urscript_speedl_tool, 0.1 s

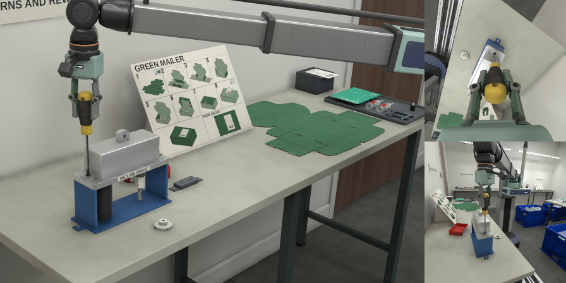R -261 510 1406, 0 100 0, -98 0 21, 31. Camera 1581, 2 38 93, 100 -5 0

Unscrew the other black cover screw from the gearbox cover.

speedl(in_tool([0.000, -0.006, 0.000, -0.01, 0.00, -2.19]), a=5)
rq_move(182)
